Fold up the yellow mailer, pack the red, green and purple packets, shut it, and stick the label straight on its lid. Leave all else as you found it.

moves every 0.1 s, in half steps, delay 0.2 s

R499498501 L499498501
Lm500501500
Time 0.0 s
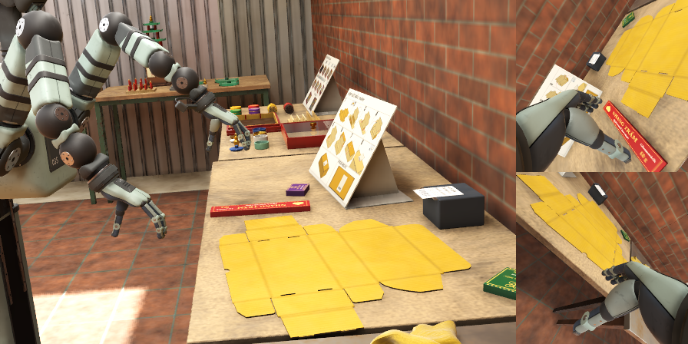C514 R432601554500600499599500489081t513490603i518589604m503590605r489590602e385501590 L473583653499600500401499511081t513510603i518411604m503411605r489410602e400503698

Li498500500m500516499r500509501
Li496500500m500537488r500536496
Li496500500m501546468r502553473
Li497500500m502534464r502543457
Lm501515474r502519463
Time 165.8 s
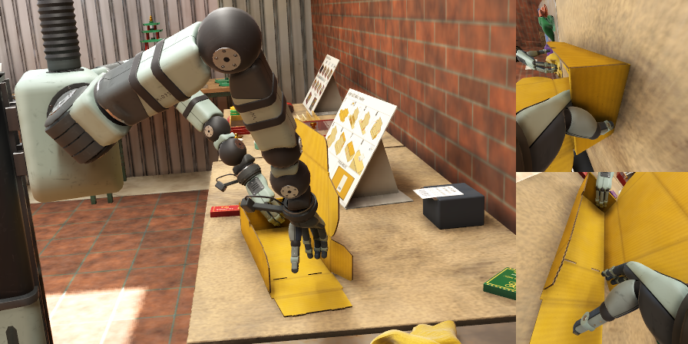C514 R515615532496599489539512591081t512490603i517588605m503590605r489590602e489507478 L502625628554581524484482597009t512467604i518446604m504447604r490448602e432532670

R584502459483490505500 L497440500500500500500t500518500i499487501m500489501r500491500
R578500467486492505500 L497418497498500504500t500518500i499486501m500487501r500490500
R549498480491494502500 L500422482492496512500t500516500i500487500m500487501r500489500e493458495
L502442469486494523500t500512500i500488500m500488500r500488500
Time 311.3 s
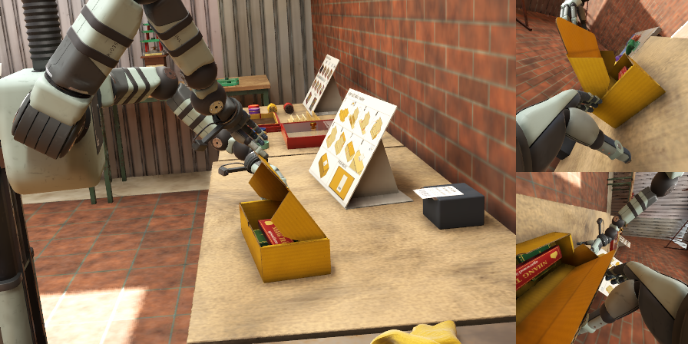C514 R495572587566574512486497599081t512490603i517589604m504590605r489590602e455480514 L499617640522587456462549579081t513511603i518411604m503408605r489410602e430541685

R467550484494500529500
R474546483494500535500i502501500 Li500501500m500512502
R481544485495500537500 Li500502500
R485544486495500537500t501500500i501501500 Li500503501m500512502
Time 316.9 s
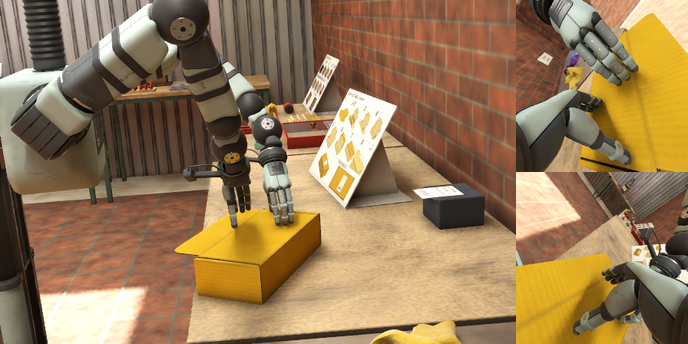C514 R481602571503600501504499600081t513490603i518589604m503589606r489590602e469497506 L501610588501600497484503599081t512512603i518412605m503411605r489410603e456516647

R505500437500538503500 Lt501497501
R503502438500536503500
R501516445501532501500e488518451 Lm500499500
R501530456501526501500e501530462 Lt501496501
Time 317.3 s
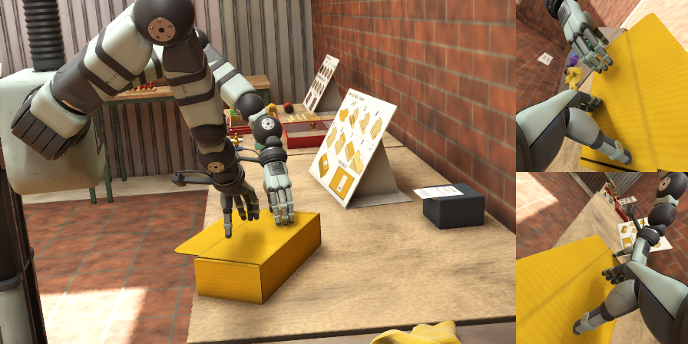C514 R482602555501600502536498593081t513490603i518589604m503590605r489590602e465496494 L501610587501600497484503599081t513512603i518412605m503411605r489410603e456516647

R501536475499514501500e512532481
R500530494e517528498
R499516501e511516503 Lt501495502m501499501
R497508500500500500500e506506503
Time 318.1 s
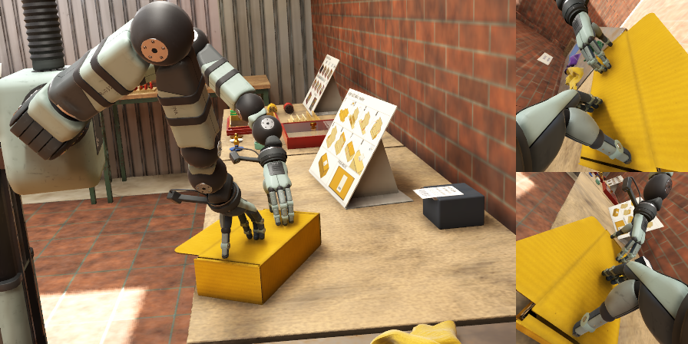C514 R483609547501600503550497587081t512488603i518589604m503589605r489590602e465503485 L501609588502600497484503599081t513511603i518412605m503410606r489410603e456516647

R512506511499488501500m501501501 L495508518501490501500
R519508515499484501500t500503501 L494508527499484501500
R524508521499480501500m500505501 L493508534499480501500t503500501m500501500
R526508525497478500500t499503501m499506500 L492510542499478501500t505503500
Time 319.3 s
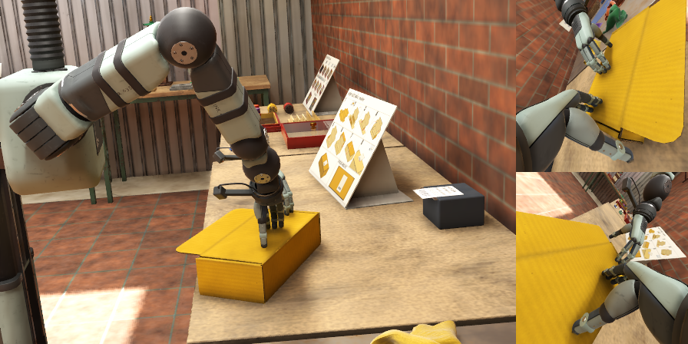C514 R498609560500600503511497599081t513489603i518589604m504592605r489590602e472506498 L498610604502600497446504584081t515512603i518412604m504406604r489410603e448513660

R524506527499480499500t497504501m498499500 L494504527501480501500m499508501
R520506522499484499500 L495504521501482501500
R515506519499488501500 L493504517503486503500m499507502
R508506512499492501500 L497504511m499504502e497506508
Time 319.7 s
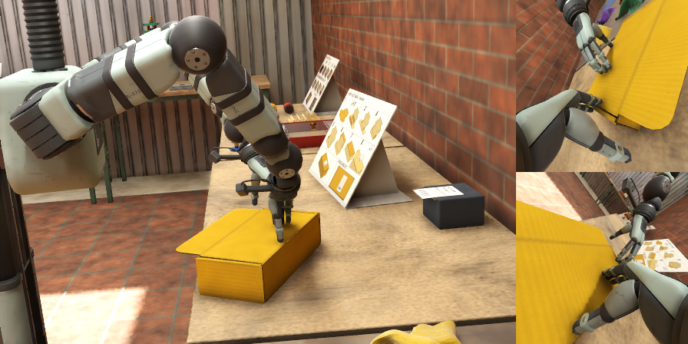C514 R504609566500600503495497600081t513490603i518589604m504591605r489590602e475509505 L497610610503600497433504574081t513511603i518411604m503410604r489410603e445512665

Rm499500501 Le500508506
Rt498503500
Lm499505501
hold
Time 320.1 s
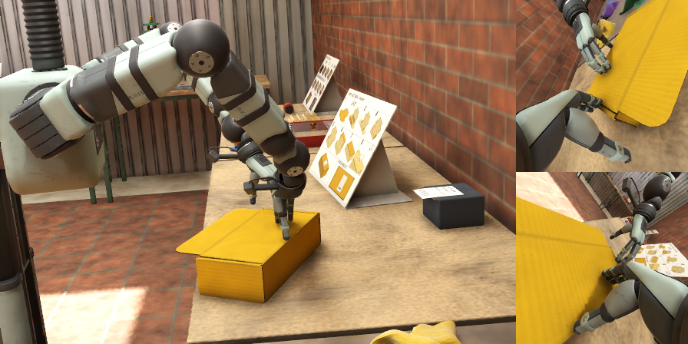C514 R505609567499600503491497600081t512490603i518589604m503590605r489590602e476511508 L496610611503600497430504571081t513511603i518412605m504410605r489410603e444512667

Rt500503501m499500500
hold
hold
Rt500504500
hold
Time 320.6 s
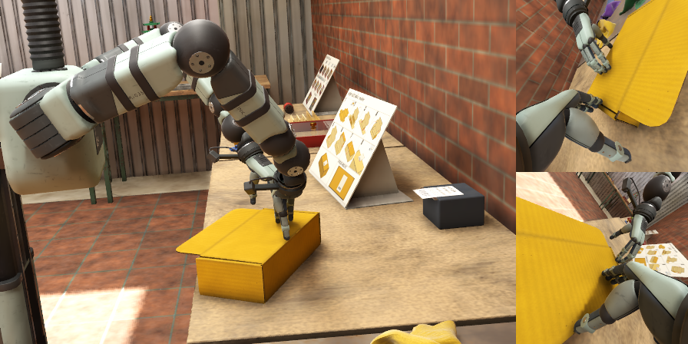C514 R505609567499600503491497600081t512491603i518589604m504590605r489590602e476511508 L497610611503600497430504571081t513511603i518412605m504410605r489410603e444512667

hold
Rt500503501
hold
Rt501503501
Rt501503500
Lm498504501
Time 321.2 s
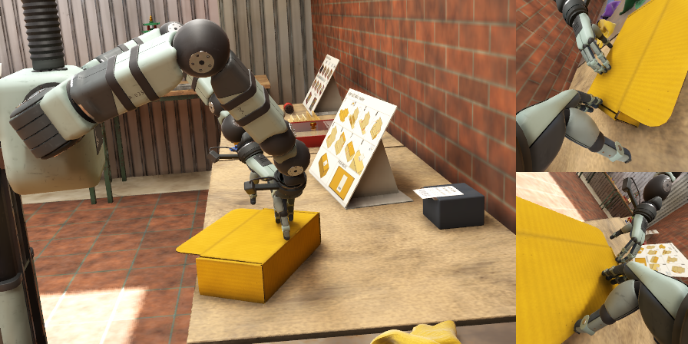C514 R505609567499600503491497600081t512491603i518589604m504590605r489590602e476510508 L497610611503600497430504571081t513511603i518412605m504410605r489410603e444512667

Rt501504501
Rm498499501
hold
hold
Rt502503501
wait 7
Lm498504502
hold
hold
Rt502503500 Lm498504501
hold
Rt502503501
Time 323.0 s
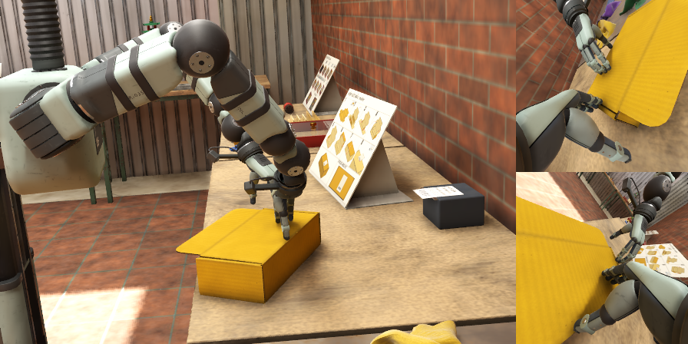C514 R506609567499600503490497599081t513492603i518589604m503590605r489590602e476511508 L496610611503600497430504571081t513511603i518412605m503411606r489410603e444512667

Rt502503501 Lm498504500
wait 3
Lm499503501
hold
Rm498499500
hold
L496496501501502501500
L490472495501508501500
L485456484503518500500m500501500
L477470472501528499500m501498499
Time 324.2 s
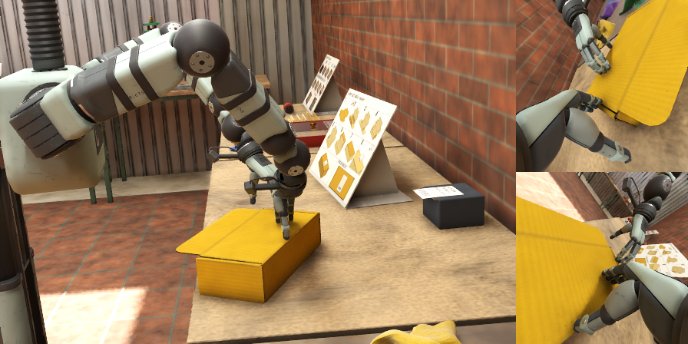C514 R506609568499600503490497599081t513491603i518589604m503590605r489590602e476510508 L496609611502600497431504572081t513511603i518412605m502411606r489410603e443512667

Rm499500501 L472490466501536499500
L472498466501538499500m501498500
L473498467501536499500
Rt501503501 L471498467501538499500
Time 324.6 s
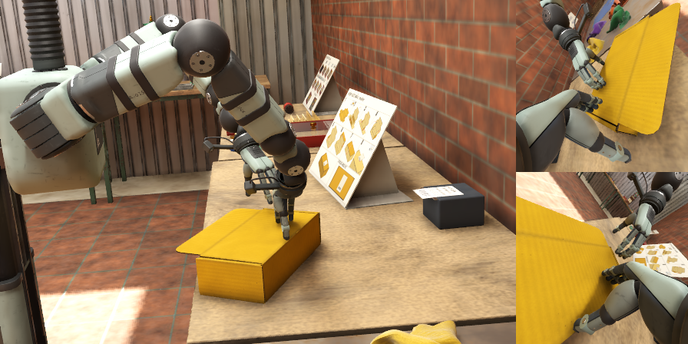C514 R506609568499600503490497600081t513491603i518589604m503590605r489590602e476510508 L492604607503600498443503582081t513511603i518412605m503412605r489410603e442507665

L471498467501538499500
L473500467501536501500
Rt500503501 L472500466501536501500
Rt500503500 L472500466501538499500
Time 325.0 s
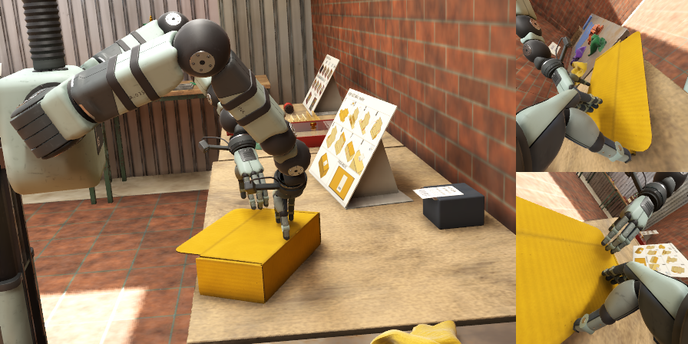C514 R506609568499600503490497600081t514491603i518589604m503590605r489590602e476510508 L486603599503600499473502596081t513511603i518412605m503410606r489410603e445506661

L471500467501538499500
L471500467501538499500
Rt500503501m500499500 L471498467500538500500
Rm500499500 L472498469500536500500
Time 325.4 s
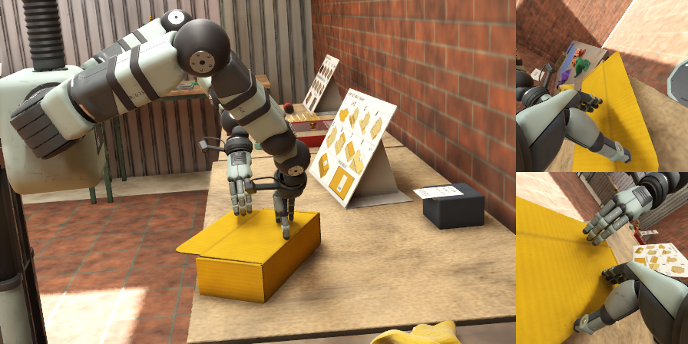C514 R506609568499600503491497600081t513492603i518589604m503590605r489590602e476510508 L481603592503600499497501600081t513511603i518412605m503410606r489410603e448505654

R497496497499502499500 L473506470501534499500
R498470491499506496500 L477524472501530499500
R500454482496512490500t499499500 L481532479500522500500
R502468469495518483500t499496500 L488520489500510500500
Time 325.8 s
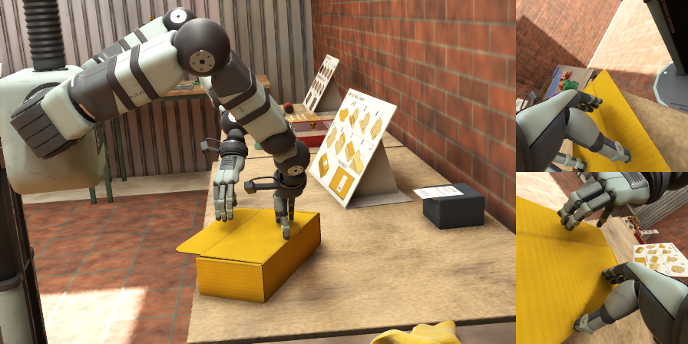C514 R506608567500600502491498600081t513493603i518589604m503591605r489590602e476510508 L474604584503600498529500596081t513511603i518412605m503410606r489410603e452504646

R501488462494524478500
R501496459495526477500t500497500
R502498458495526477500e483486472
R503498459494526478500e487490477 L499500501m500500499
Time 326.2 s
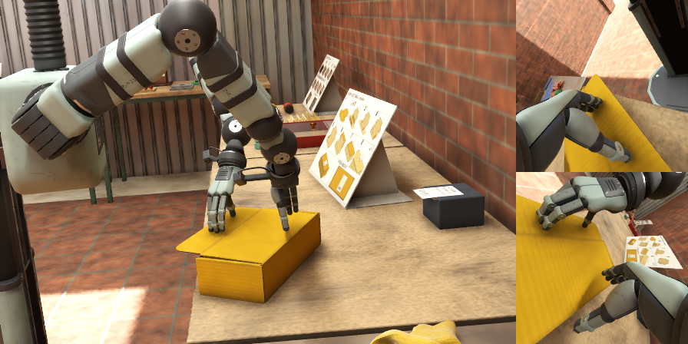C514 R507602562509600500502500600081t513491604i518589604m503589605r489590602e471501503 L472608581503600498538500592081t513511603i518412605m503411606r489410603e454507642

R503498459493526477500
R503498459494524476500
R502500460494524476500
R502504463494526476500
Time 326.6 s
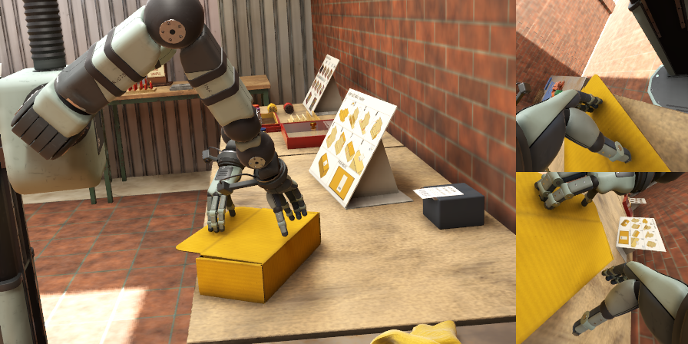C514 R509602551528596491525502597081t513489603i518589604m503589605r489590602e467497498 L472608581503600498538501592081t513511603i518412605m503410605r489410603e454507642

R499520469493522474500 Lm501500501
R491548487490512474500
R484558501490504477500
R484538506494502487500
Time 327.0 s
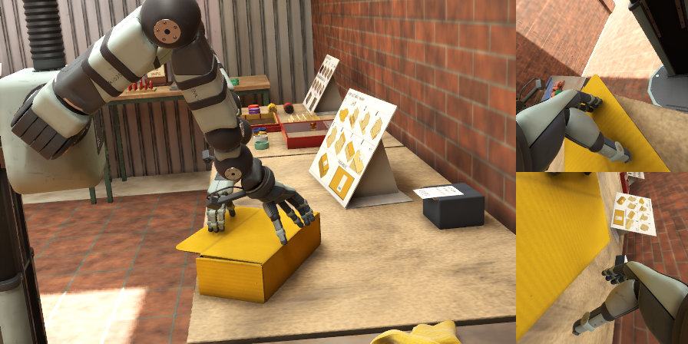C514 R510603543543588481542499591081t513489603i518589604m503589605r489590602e467499496 L472608581503600498538501592081t513511603i518412605m503410605r489410603e454507642

R487516506
R487506506 Lm499501500
R488504505
hold
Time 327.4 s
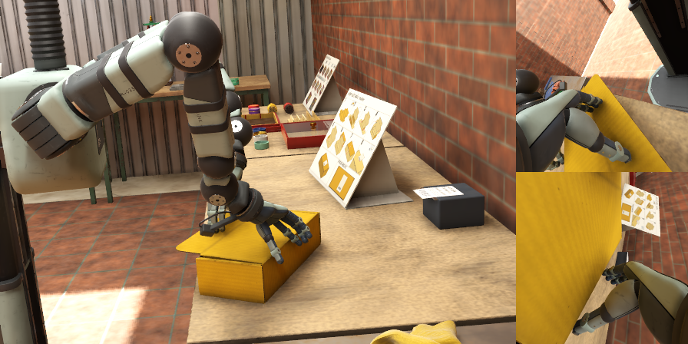C514 R508612543551582476544499590081t513489603i518589604m503589605r489590602e473508499 L472608581503600498538501592081t513511603i518412605m504410605r489410603e454507642

R496502501
hold
hold
Ri502500500
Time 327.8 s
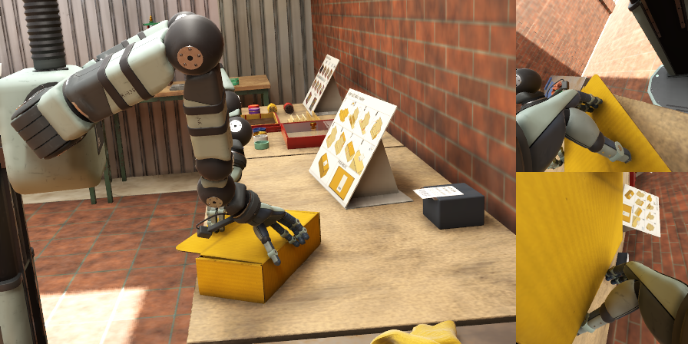C514 R506613543551582476544499590081t513489603i516589604m503589605r489590602e474508500 L472608581503600498538501592081t513511603i518412605m503410605r489410603e454507642

hold
L498502504
hold
Rt500501500i503501500 Lm500501501
hold
Ri503502500 Lm500502501
hold
Rt500499500 Lm500502500
hold
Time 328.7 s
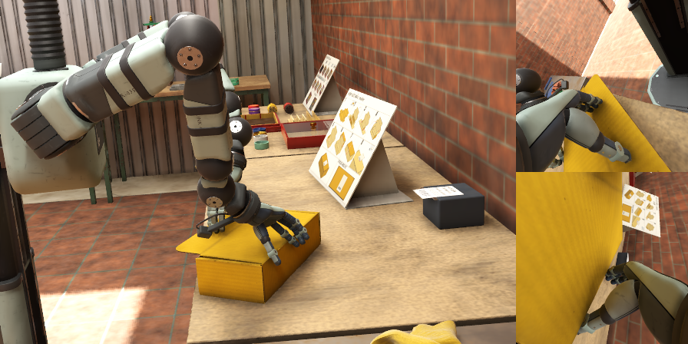C514 R506613543551582476544498590081t512489603i518589604m503589605r489590602e474508500 L472608582503600498538501592081t513511603i518412605m503410606r489410603e454507643

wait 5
Lm500501500
hold
L497500503
L487502512501500501500e498504510
L472504523503500503500e493500519
L465506529503500503500
L466508528503500503500
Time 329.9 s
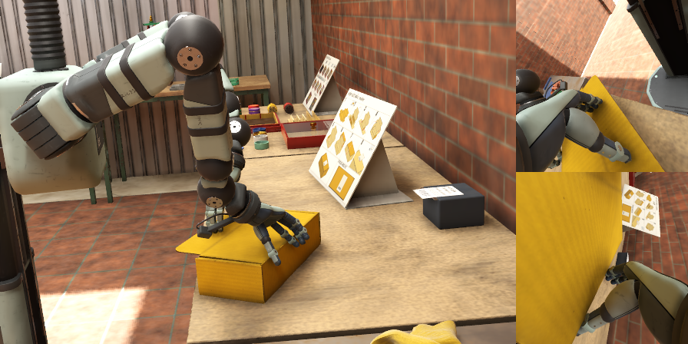C514 R507613543551582476544498590081t512489603i518589604m503589605r489590602e474508500 L470609583502600499538500592081t513511603i518412605m503411605r489410603e454507644

L474514518503502503500
L484524509m501501500
Ri502502499 L497532503
L506538500
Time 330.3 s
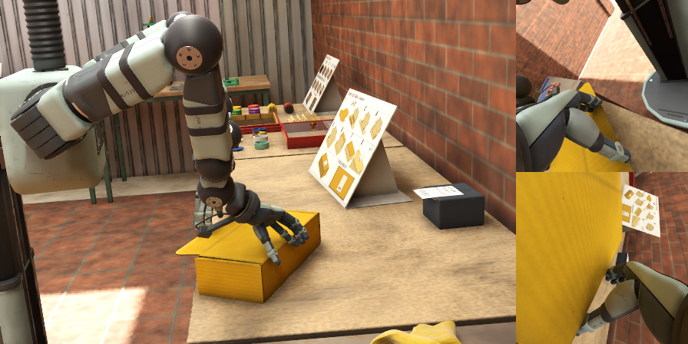C514 R506613543551582476544498590081t512489603i518589604m503589605r489590602e474508500 L464611588500600500539500592081t513511603i518412605m502410605r489410603e453506647

L513540496
L519538491m500499500r500502500
L523532487r499504501
L528528486r498505501
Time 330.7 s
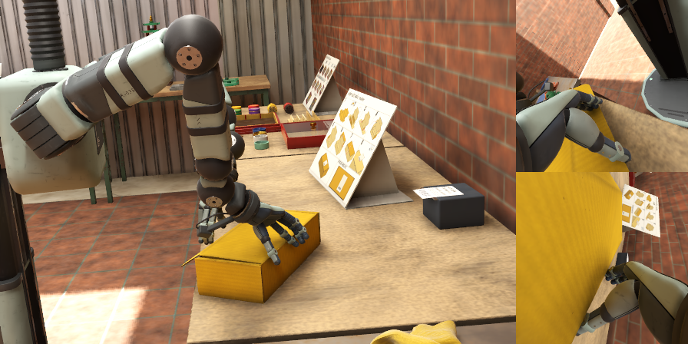C514 R506613544552582476544498590081t512489603i518588605m503589605r489590602e474508500 L465617587500600498539501592081t513511603i518412605m504411605r491407601e455512646

L520520490r497506502
Ri502504498 Lr495507503
Ri502504498 Lr493508504
Lr492508504
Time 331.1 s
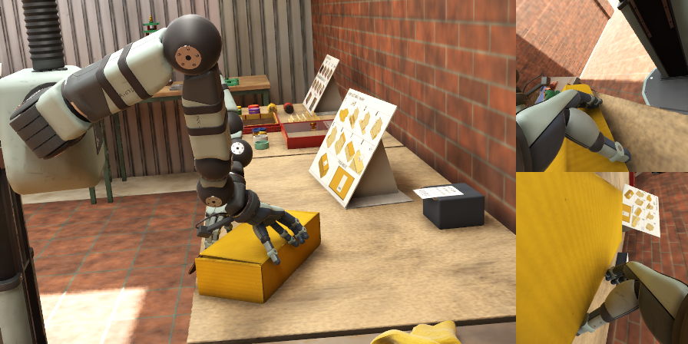C514 R506613544552582476545498589081t512489603i518588605m503589605r489590602e474509500 L469621585499600498540503591081t513511603i518412605m505410605r496406600e458517643

Ri502504498 Lr491509504
Lr491510504
Lr490510504
Lr490511504
Ri503504498 Lr489511504
Ri503504498 Lr489512504
Ri503505498 Lr489512504
Ri503505497 Lr489513504
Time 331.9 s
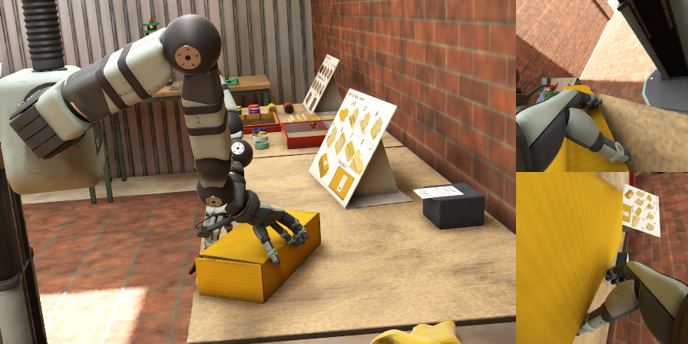C514 R506613544551582476545499589081t512489603i517589604m503589605r489590602e474509500 L468621585499600497541503591081t513511603i518412605m505411605r495407601e458517643

Lr488513503
R497502500500498500500t501500500 Lr488513503
Ri503505497 Lr488513503
Ri504505497 L503506503506492495500r488513503
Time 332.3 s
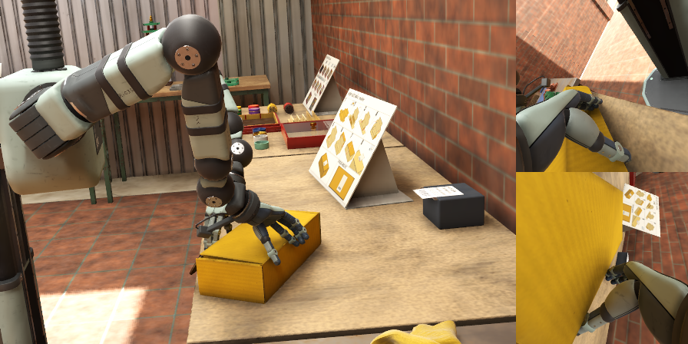C514 R506613543552582476545498589081t512489603i517590604m503589605r489590602e474509500 L468621585499600497541503591081t513511603i518412605m504410605r492409602e458517643

L494502508505492490500r488513503
L490502509502492487500r490513503
R494500503i504504498 L490506509499494487500r492512502
L490510509498496486500r495510502
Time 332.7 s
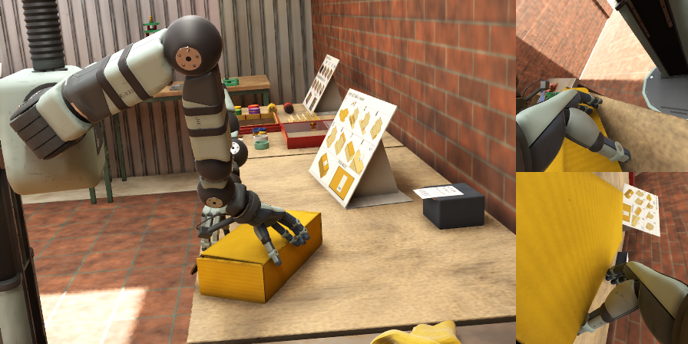C514 R507613543552582476545498589081t512490603i517591603m503589605r489590602e474509499 L466621586503600497541502591081t513511603i518412605m504410605r486411603e457516644

Ri504503498 L491516511498496486500r498508501
L492518510498496486500r500505501
L494518505496496487500r501503501
Ri504504498 L497518503498496491500r502500500
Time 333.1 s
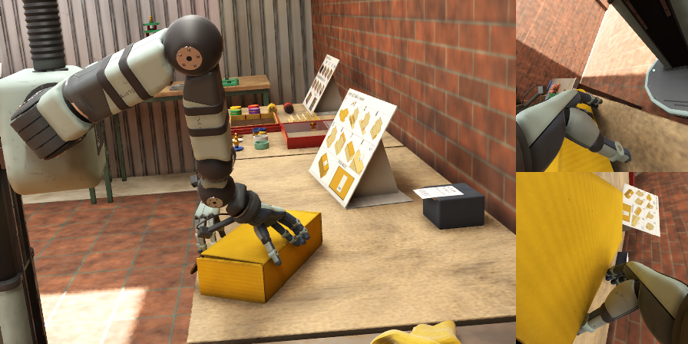C514 R507613543552582476545498589081t512490603i517591603m503589605r489590602e474509499 L464623587512599493540501592081t513511603i518412605m504410605r481417604e456515647

L500518503500498494500r502498500
Rt501500500i504504498 Lr501496499
Rt501501500 L503502497500498497500r501495499
Lr501495499
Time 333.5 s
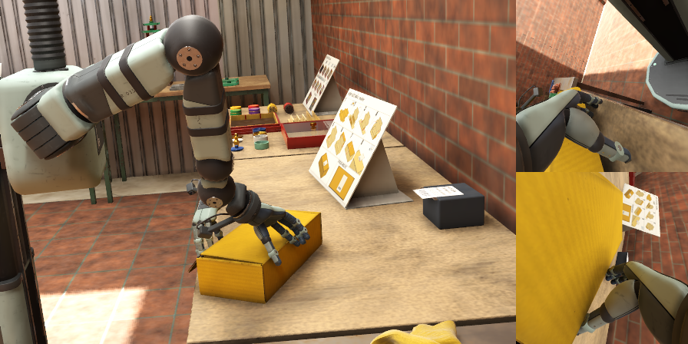C514 R507613543552582476545498589081t513489603i518591604m503589605r489590602e474509499 L463626588518598492539501592081t513511603i518412605m504410605r484418604e456518649

Rt501501500 Lr500495499
Lr499495499
Rt501501500 Lr500495499
Lr500496498
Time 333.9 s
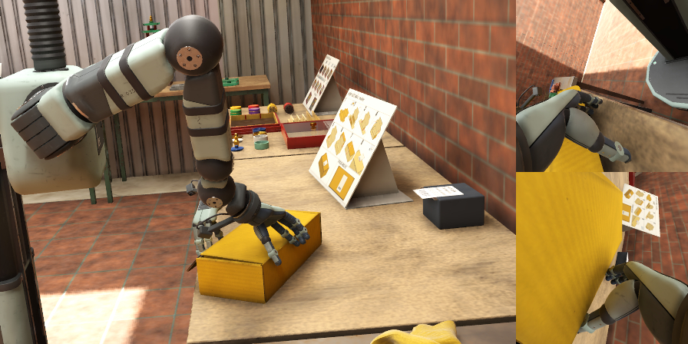C514 R507613543552582476545498589081t513491603i518591604m503589605r489590602e474509499 L463626588519598492538500592081t513511603i518412605m504410605r487413603e456519649

Lr500496498
Rt500501500
Rt500502500
hold
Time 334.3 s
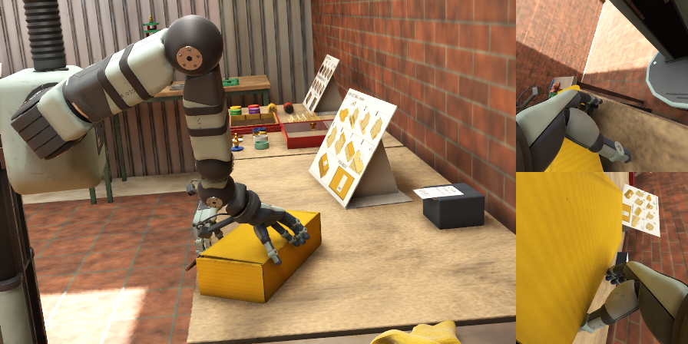C514 R507613543552582476544498590081t514492603i518591604m503589605r489590602e474509499 L463626588519598492538500592081t513511603i518412605m504410605r490410602e456519649

hold
Rt500497501
Rt500496500
Ri503503498 Lr498499500
Rt500498500i503503498 L503498497
Ri503503498 L504496496
L509494495
Ri503504498 L512494492
L516494491499500499500
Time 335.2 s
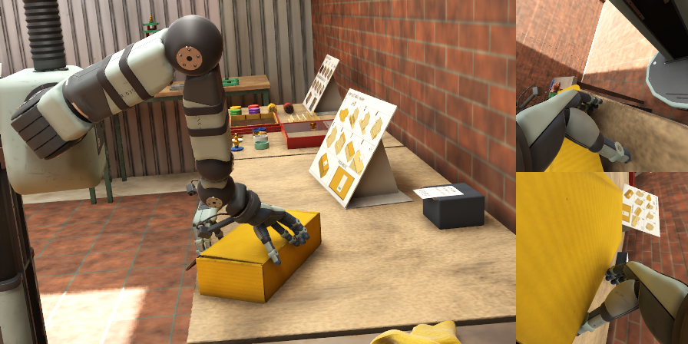C514 R507613543552582476545498590081t512489603i518591604m503589605r489590602e474509499 L463626588519598492539500592081t512511603i518412605m504410605r490409602e456518649

R500502503 L518492490
R500502503501498504500 L518488490r496499500
R499504501504498513500 L518484490
R499504501507498520500 L519480491r495500500
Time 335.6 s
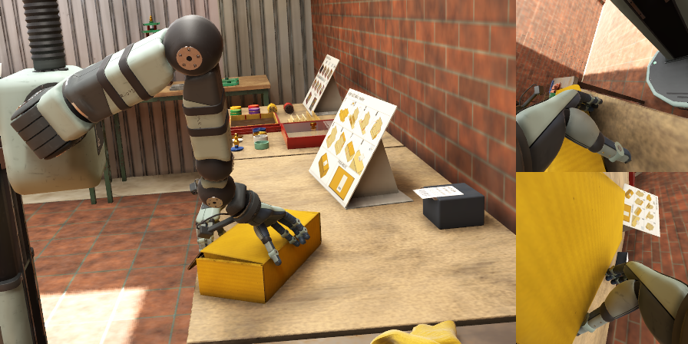C514 R507613543552582476545498589081t512489603i518590604m503589605r489590602e474509500 L465625587519598492540500592081t512511603i518412605m504410605r492409602e457518648

R499506501510498523500 L519476491
R497508500511500525500 L516474491r494500500
R497508500513500529500t502501500 L515472492501498501500r494500500
R497510500513498532500i503504497 L515470492501498504500r494500500
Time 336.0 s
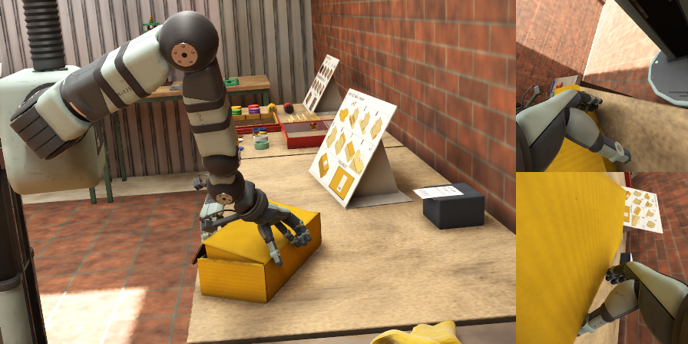C514 R507613543541589481544499590081t512489603i518590604m503589605r489590602e472507497 L468622586519598491540500592081t512511603i518412605m504410605r492410602e456515647

R496512501513498529500t503501500 L516468491503496506500
R496510501511498527500t503501501i503504498 L517464492504496507500
R494510503511498527500t503502501 L517462492505498512500e496484493
R494508503511500525500 L516466491505498512500
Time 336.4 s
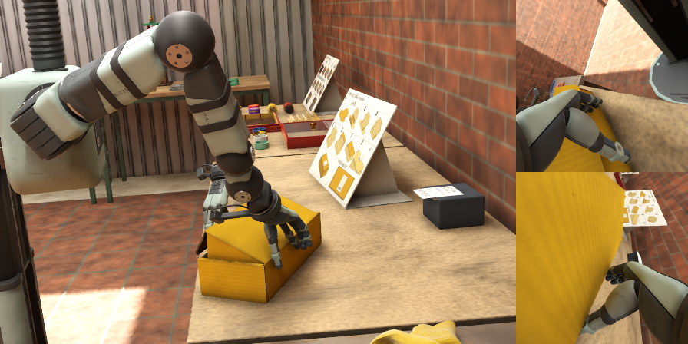C514 R507615544521597491545499589081t512490603i518591603m503589605r489590602e471507494 L470616585516599493539500592081t512511603i518412605m504410605r489410602e455511646

R494506503509500522500i503502498 L519474491505498512500
R494502503505498514500t503502500 L519480491507498510500
L519484491505498509500
R494500503501500501500 L516490491503498506500
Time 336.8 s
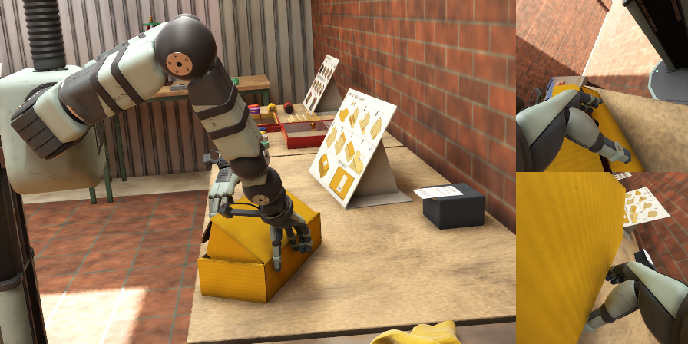C514 R507616544502600499545500589081t512491603i518592603m503589605r489590602e472510492 L473609583507600497539500592081t512511603i518412605m504410605r488410602e454508644

Ri502502499 L513496494r498499500
Rt502500500 L509498495501498501500
Rt502501500
L503498497r498500500
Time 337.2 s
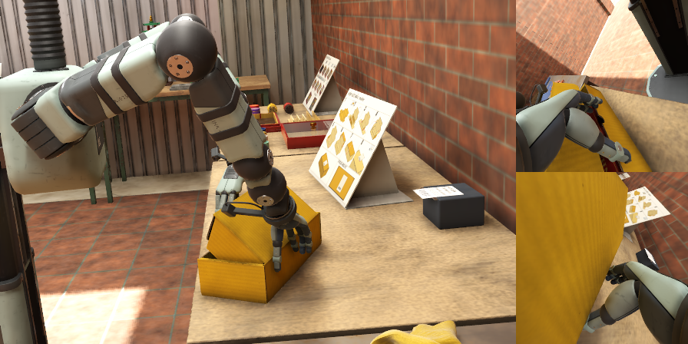C514 R507617544499600500545500589081t513493603i518591603m503589605r489590602e472510491 L476608582502600499539500592081t512511603i518412605m504410605r488410602e455508642

Ri502502499
hold
Lr498500500
Ri501502499
hold
hold
Ri501502498 Lr498500500
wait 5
R496492501499498501500i502503498 L501498499500498500500
R497484500499496501500i502503498 L501500499501496501500
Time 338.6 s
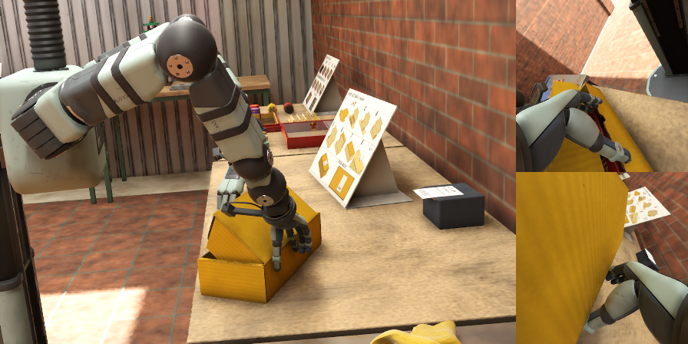C514 R506617544499600500545500589081t513494603i518590604m503589605r489590602e472510491 L477608582501600500539500592081t512511603i518412605m504410605r489410602e455508641

R499480501i502503498 Lr498500500
R498478504500498497500t500499500 L501502499
R497480503t498496500 L503502497500498500500
R494480503t498496500e493492493
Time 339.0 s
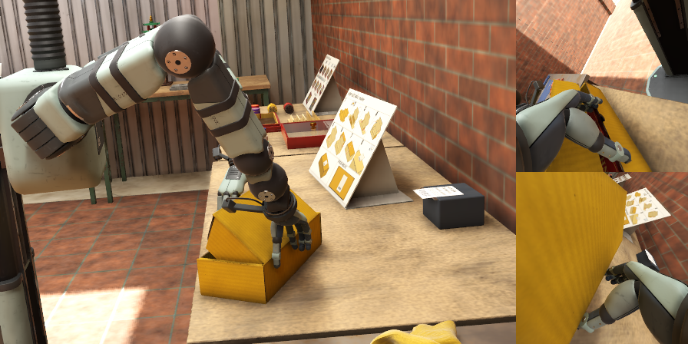C514 R506614544499600500543501590081t515494603i518590604m503589605r489590602e471508491 L477608582500600501538499592081t512511603i518412605m504410605r489410602e456508641

R487476506i501504498
R477468513 Lr498500500
R468466515
R462466518i503505497 Lr498500500
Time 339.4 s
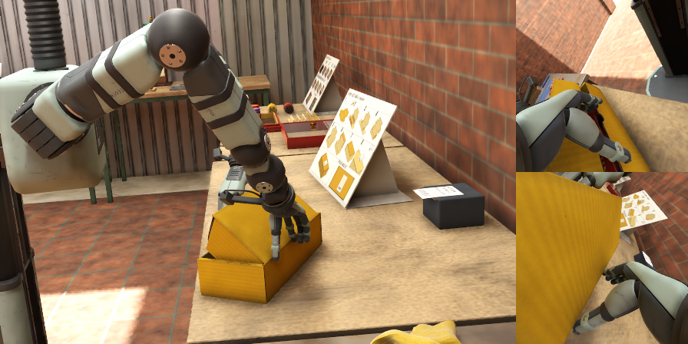C514 R506610544500600500543501590081t513490603i517590604m503589605r489590602e469505490 L477608581500600501538499592081t512511603i518412605m504410605r490410602e456509641

R462470518i503504498
R464474517i502502499
R464478517i502501500
R462480515
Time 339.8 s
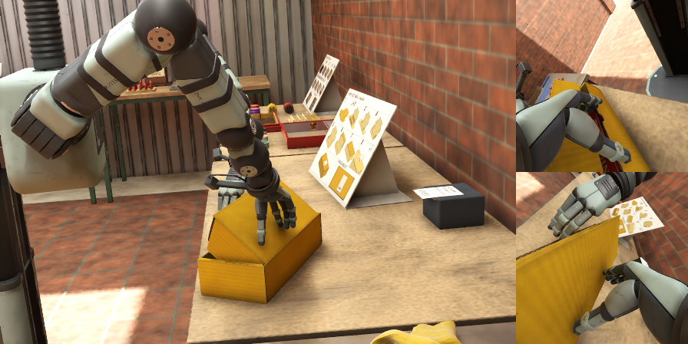C514 R500604547500600500543500590081t512490603i517591603m503589605r489590602e465499490 L477608581500600501538499593081t512511603i518412605m504410605r489410602e456509640

R462484515t502499500i503500500
R464488517
R467494517i504497501 Lr497499500
R470500514t502500500
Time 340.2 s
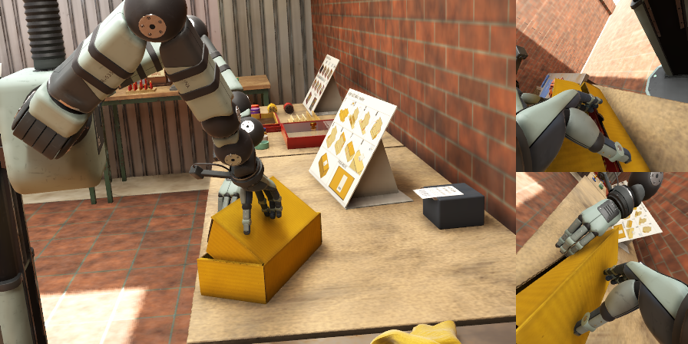C514 R492599550500600500544500590081t511490603i516592603m503589605r489590602e462494490 L477609582500600501538499592081t512511603i518412605m504410605r490411602e456509640

R477504510t501500500i502498501
R483508508t499500500i502498501 L501498499
R484514506t499500500 L500498500
R486516505i501497501 L497496500r497499499
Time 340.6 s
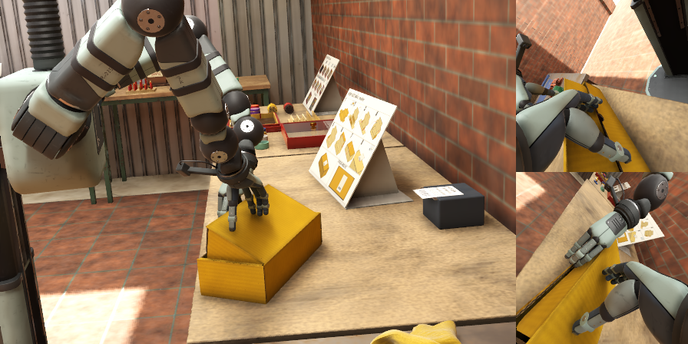C514 R486598553500600500543500590081t513489603i518591603m503589605r489590602e461493492 L477608582500600501538499593081t512511603i518412605m504410605r490410602e456509640

R487518504 L490494504r496499499
R488522505t501501500i502497501 L483494508r496498499
R490522504i502497501 L475494511
R494522503i501497501 L470492514r500499500
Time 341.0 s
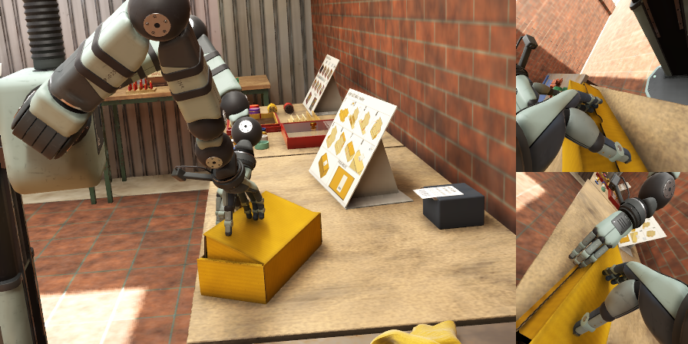C514 R484601554500600500543500590081t512489603i518590604m503589605r489590602e463495493 L475608582500600501538499592081t512511603i518412605m504410605r489411602e456508641

R494522503t500499500i500498501 L462488515r502500500
R494522503m500501500 L459486518r503501501
R496520501i499501500 L462482526
R497518500i498501499m501501500 L466480534r501501500
